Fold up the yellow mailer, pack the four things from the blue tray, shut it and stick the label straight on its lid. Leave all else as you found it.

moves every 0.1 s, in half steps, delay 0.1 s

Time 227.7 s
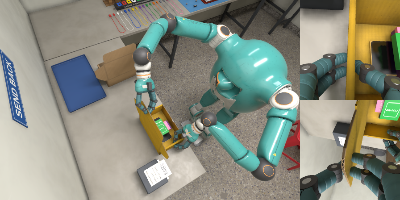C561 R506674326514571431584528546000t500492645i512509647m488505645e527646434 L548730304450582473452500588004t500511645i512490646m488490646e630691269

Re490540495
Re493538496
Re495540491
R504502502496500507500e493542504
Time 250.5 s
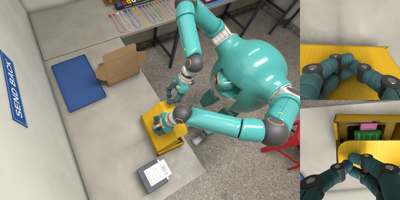C561 R537688343475595482547496412000t500496645i512505646m488504646e544615426 L518706317465593509461477589000t500506645i512498646m488498645e608634291

R551522422506500486500m500498499
R530512456503500492500t500501499i500499499 Lm500499500
R509504489
Rt500502499
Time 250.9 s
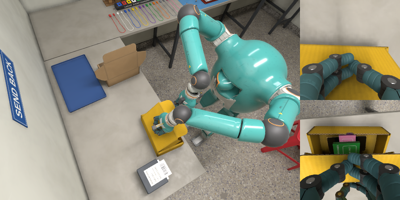C561 R544691333481597485547495412000t500496645i512505646m488504646e546618414 L518706317465593509461477589000t500506645i512498646m488498645e608634291

Rt500503499m500498499
hold
Lm500501500
R500508494500504500500 L500500497500504500500
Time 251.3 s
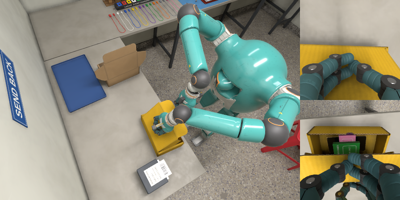C561 R544691333481597484547495412000t500496645i512505646m488504646e546618414 L518706317465593509461477589000t500506645i512497646m488498645e608634291

R502520490500512500500 L499502493500510500500
R505530490500512500500t500502499 L497502491501510501500
R503534494t500503499i500498499m500497499 L499502496501506501500
R499534499t500512494i500491496m500490495e499506493 L501500501
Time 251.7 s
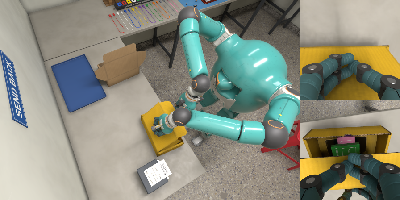C561 R545696331480597486541495409000t500496645i512505646m488504646e546620411 L518707315465593512466476591000t500506645i512497646m488498646e608636289

R497534500t500520488i500484492m500484492 L503502503
R496532498t500520488i500484492m500483492 L504502502
R493536498t500517490i500486493m500485493 L507506502499500501500
R496534498t500515491i500488494m500487493 L508508503
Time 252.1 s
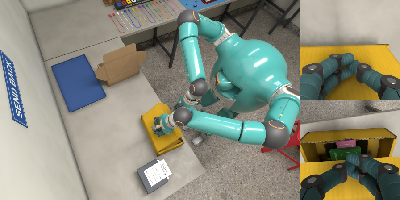C561 R544703331480597486541495409000t500499644i512503645m488502645e545622409 L519707316465593511467476591000t500506645i512497646m488498646e609635289

R500534500t500513492i500490495m500489494 L510508505499500501500
R504534502t500511494i500492496m500491496 L513510505499500501500
R506534503t500507496i500495498m500494498 L514512506500500503500
R507532502t500502498i500499499m500498499e502506490 L514514506500500503500
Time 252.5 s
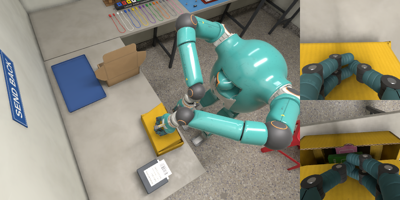C561 R545710331480597486541495409000t500498644i512503645m488502646e544625407 L521709317463592510467477592000t500506645i512497646m488498646e610634288

R507532502t500498501i500502501m500501501 L513514505500500503500
R507532502t500499500 L513514505499500501500
R506532503m500501500 L511516506499500501500
R504522502t500500499 L508512506499500501500
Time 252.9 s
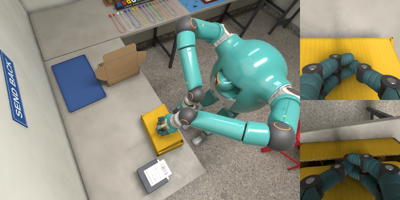C561 R546717332480597486541495409000t500496644i512505646m488503646e544627405 L523711318461592509467477592000t500506645i512497646m488498646e612633287

R501510501 L506508503
hold
R499500499
hold
R508496503i500499500
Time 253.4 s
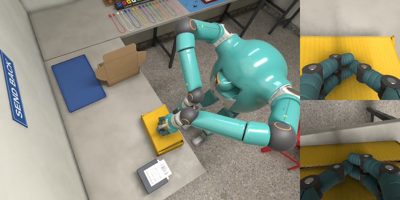C561 R546718332480597486541495409000t500496644i512505646m488503646e544627405 L524712318460591509468477592000t500506645i512497646m488498646e612633287

R519488512
R515468530489496500500 L504508502500502500500
R500444555475494499500e486452601 L507514504499502501500
R491430572466492499500e483450640 L508520506497500503500
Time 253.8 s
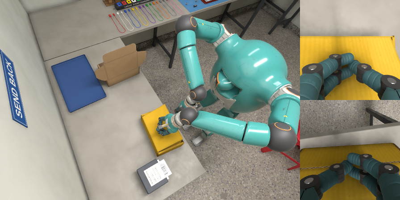C561 R549714336480596480543490410000t500496644i512504646m488503646e543621416 L524712318460591509468477592000t500506645i512497646m488499645e612633287

R491428575466490499500 L507522507
R493450554476492498500 L507522504500500503500
R496480523 L506524503500500503500
L504522502
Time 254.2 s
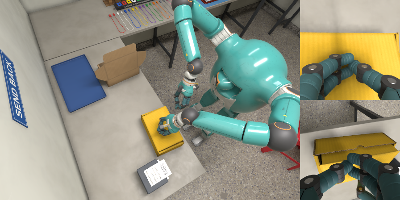C561 R547701349483589459548471417000t500495644i512504646m488503646e540617439 L525716319458590508469477592000t500506645i512497646m488498645e612633286

R500500497501500501500 L504522502499500501500
L503518503
hold
hold
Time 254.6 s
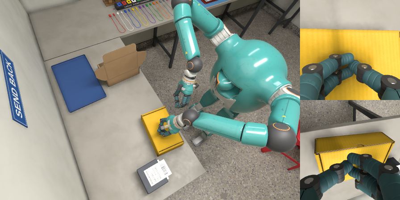C561 R547701349483590459548471417000t500495644i512504646m488503646e540617438 L526719319457590507469477592000t500506645i512497646m488499645e612634287

hold
R490502495501498499500t500499500m500501501 L500470500e507482502
R479502492503494500500t500493501i500506500m500507501 L501440499500498500500m500499501e521468502
R473502492504494502500t500484501i500514500m500516501 L505444485505488506500t500503500i500496500m500496500
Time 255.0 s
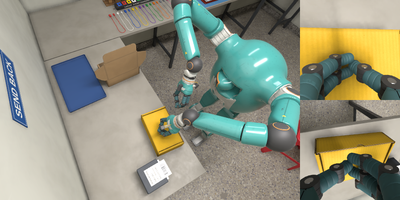C561 R546701348483590460549472417000t500495644i512504646m488504646e540618438 L526715319457590507469477592000t500506645i512497646m488498646e614630287

R475504494506494500500t500480501i500514500m500520501 L514482471511474509500t500510501i500488501m500488501
R475500491506494500500i500514500 L513492461514468512500t500515501i500483501m500483501
R476504492504494502500t500493500i500509501m500508500 L514498462514468512500i500485501m500485501
R475504494504494502500e497504491 L514496462514468512500
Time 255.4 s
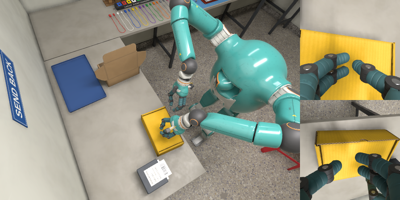C561 R540701347485591462553475419028t500476645i512519646m488523647e538621437 L528710313450586505454468583014t500517646i512486647m488486647e621627283

R475502494506494500500 L512494464512468510500t500503500
R475502491504494502500i500501500 L514496465514468509500
R475504491504494502500 L515498464515466510500
R475504494506494500500t500501501m500499500 L512496464514466512500e527492488
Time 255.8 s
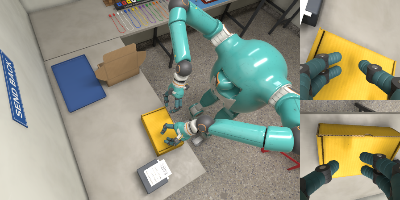C561 R535702345486592464557478421031t500475645i512523647m488524647e537622435 L531709305442582501439456566025t500522646i512479647m488479647e627626280

R475502494506494500500 L514496462512468510500
R475502494504494502500t500501500 L512496464514468512500
R476504492504494502500 L514498462514466512500
R475504491504494502500 L514498462514466512500
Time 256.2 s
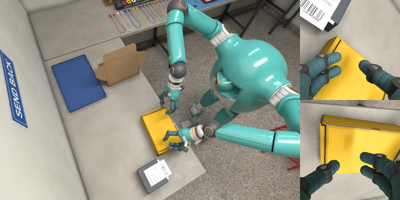C561 R529703344487594467561481423030t500476646i512523647m488523647e536625433 L534708297436576493429445544025t500522646i512479647m488479647e633627276

R475502491506494500500 L511496465514466512500
R475502494506494500500 L512500466515468510500e519514485
R476502492504494502500 L511502468515468510500
R476504492504494502500 L511506468512466510500
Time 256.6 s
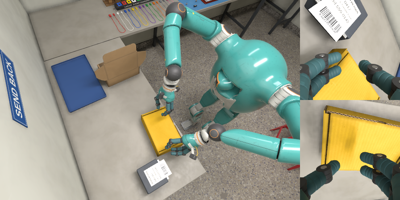C561 R524703342488595470564485425030t500476645i512523647m488523647e534628430 L537707289432572485426435520025t500522646i512479647m488479647e638631272

R473502492504494502500e499506484 L509510469512466510500
R473504492506494500500 L507514472514468512500
R475502491506494500500 L504520475514468512500
R476504492504494502500 L504528477514468512500
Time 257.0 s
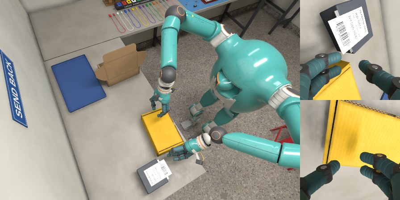C561 R519704340489596473568488428030t500476645i512523647m488523647e534630427 L539710282432568474430429496025t500522646i512479647m488479647e639636269

R475502494504494502500 L501530480514468512500
R475502494506494503500 L501534483515468510500e483526497
R476502492504494502500 L501534483512470510500e480524499
R486502494503496500500 L500522489507480507500
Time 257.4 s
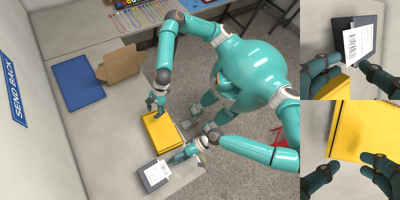C561 R513704338489597476571491431030t500476645i512523647m488523647e533633423 L539716278434566465440425472025t500522646i512479647m488479647e635642268

R496502498
R500498500
hold
hold
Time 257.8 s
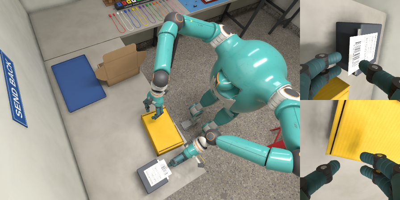C561 R512704338490597477572491431030t500476645i512523647m488523647e533633423 L539718277434565462444424467025t500522646i512479647m488479647e635643268

hold
L500502500
L501502501
hold
hold
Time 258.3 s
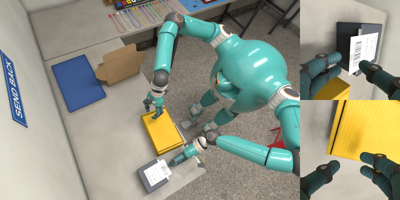C561 R512704338490597477572491431030t500476645i512523647m488523647e533633423 L539719277434565462444424467025t500522646i512479647m488479647e635644268

hold
L486514491
L474524481
L470520479
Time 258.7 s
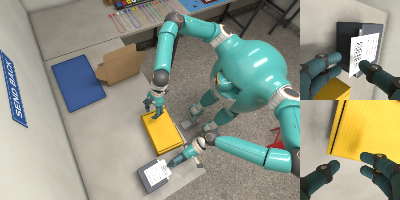C561 R512704338490597477572491431030t500476645i512523647m488523647e533633423 L537721275434565462444424467025t500522646i512479647m488479647e633646268

L475508485
L486500494
hold
L500500500
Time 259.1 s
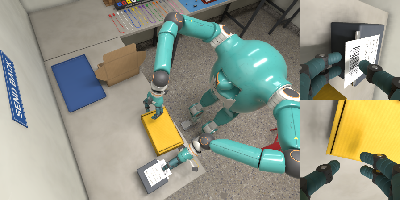C561 R512704338490597477572491431030t500476645i512523647m488523647e533633423 L533722273434565462444424467025t500522646i512479647m488479647e631647269

Lt500495500i500505500m500505500
Li500506500m500506500
Lt500495500i500506500
Lt500495500i500506500m500506500
Lt500495500i500506500m500506500
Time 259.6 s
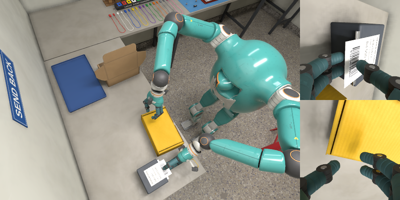C561 R512704338490597477572491431030t500476645i512523647m488523647e533633423 L533722273434565462444424467015t500517646i512485647m488485647e631647268

Lt500495500i500506500m500506500
Lt500495500i500506500m500506500
Lt500495500i500506500m500506500
Lt500495500i500505500m500505500
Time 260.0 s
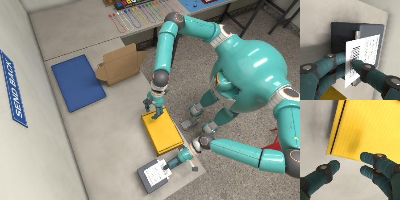C561 R512704338490597477572491431030t500476645i512523647m488523647e533633423 L533722273434565462444424467003t500511646i512491647m488491647e631647268

Lt500496498i500503498m500504498
Lt500491495i500507496m500507496
Lt500485492i500511494m500512494
Lt500484492i500512495
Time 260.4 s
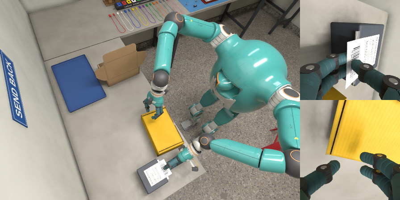C561 R512704338490597477572491431030t500476645i512523647m488523647e533633423 L533722273434565462444424467000t500509645i512494646m488494646e631647268

Li500511495m500511495
hold
hold
L497486497
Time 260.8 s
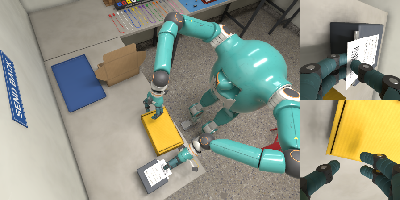C561 R512704338490597477572491431030t500476645i512523647m488523647e533633423 L533722273434565462444424468000t500509645i512495646m488495646e631647268

L493468496e501476507
L490454493
L489446494
L486434494500502500500
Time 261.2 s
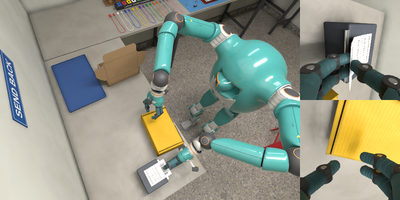C561 R512704338490597477572491431030t500476645i512523647m488523647e533633423 L532715272434565462444424467000t500508645i512495646m488495646e632642270

L487424501499504501500e511462509
L498434524499504501500e511464512
L511456550499504501500e507470510
L523482571499504501500
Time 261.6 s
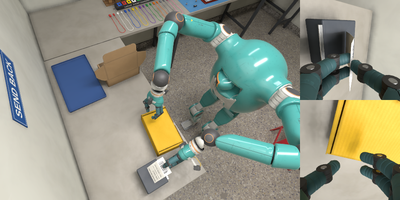C561 R512704338490597477572491431030t500476645i512523647m488523647e533633422 L530701275433564464443424469000t500508645i512495646m488495646e634635272

L528484586500504503500
L534496592500504503500
L535496593499504501500e483482516
L535496593499504501500e475478523
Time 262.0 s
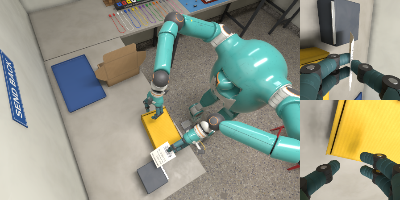C561 R512704338490597477572491431030t500476645i512523647m488523647e533633423 L537698293431563465444422471000t500508645i512495646m488495646e632632274

R501500499t500504500i500496500m500495500 L534496592499504501500
R505504487t500503499i500497499m500496499 L527502590500504503500
R509506475t500511496i500491497m500491497 L519510584501504501500
R511510468t500502499i500498499m500497499 L503528571500504500500e442504538
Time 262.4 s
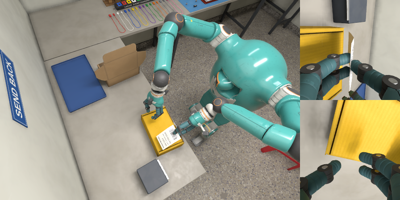C561 R513705336490597477572491431023t500479645i512520646m488519646e534634420 L543698313428561467444421474000t500508645i512495646m488495646e623630280

R511510468t500509497i500493498m500493498 L487542559e437514538
R511510468t500497503i500501502m500502502 L476552545e437528535
R511512468t500503500i500498500m500498500e510506466 L472558532e445536529
R512510469t500495503i500503502m500504502 L475550515
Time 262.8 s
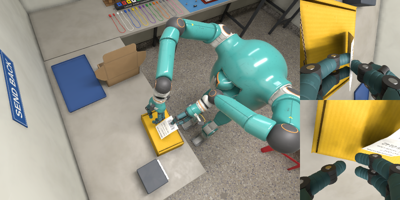C561 R515707329490597477572491431014t500484644i512516646m488515646e535636413 L540708325428562467444421475000t500508645i512495646m488495646e610635287

R511504471t500497501 L483538502
R508508482 L493524498
R502502493m500501500
L500500500
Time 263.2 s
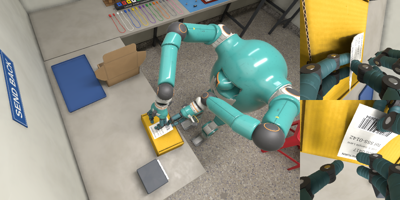C561 R517708324490597477572491431020t500481645i512518647m488518647e537637409 L537714326428561467444421475000t500508645i512495646m488495646e607639288

hold
R502506496
R509528480 Lt500485492m500509496
R517548465
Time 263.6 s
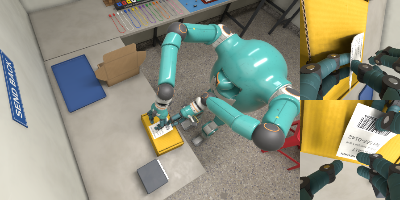C561 R517709323490597477572491431020t500481645i512518647m488518647e537638407 L537714326428561467444421475000t500508645i512495646m488495646e607639288

R512548472
R505536487
R500520497
R501510501
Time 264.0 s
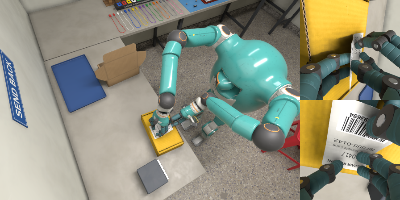C561 R519718318489597477572491431019t500481645i512517646m488518647e537643403 L537714326428561467444421475000t500508645i512495646m488495646e607639288

hold
hold
R501508501
R501510501t500499501i500502500
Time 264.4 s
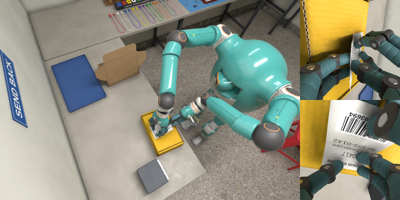C561 R519718318489597477572491431019t500481645i512517646m488518647e537643403 L537714326428562467444421475000t500508645i512495646m488495646e607639288

R501512501
R501514501
hold
R503516500i500501501
Rt500497502
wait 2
Lt500492496i500505498m500504498
Ri500502501 Lt500499500i500501500m500501500
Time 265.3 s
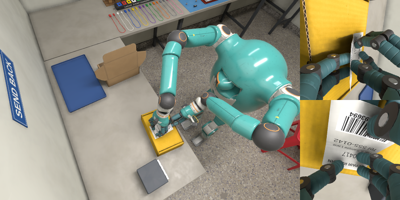C561 R519718319489597477572492431019t500482645i512518646m488518647e537643403 L537715326428562467444421475000t500508645i512495646m488495646e607639288

Rt500497502 Lt500502500i500499500m500498500
Rt500496502 Lt500503500i500497500m500497500
Lt500504500i500496500m500496500
Lt500508500i500491500m500490500
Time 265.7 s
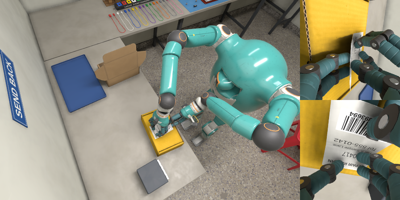C561 R519718319489597477572492431019t500482645i512518647m488518647e537643403 L537714326428561467444421475000t500510645i512492646m488493646e607639288

Lt500510500i500485499m500484500
Rt500495501 Li500485499m500483500
Lt500505500i500488499m500486499
Ri500502501 Li500492500
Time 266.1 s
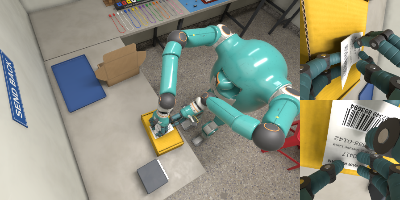C561 R519718318489597477572492431019t500482645i512518647m488518647e537643403 L536714326428561467444421475025t500520645i512477646m488478646e607639288

Rt500495502 L513500505i500496500m500495499
L528498512i500502501m500498500
L543496514t500501500i500506501m500499500
Ri500502501 L549494509503502494500m500501500e516482493
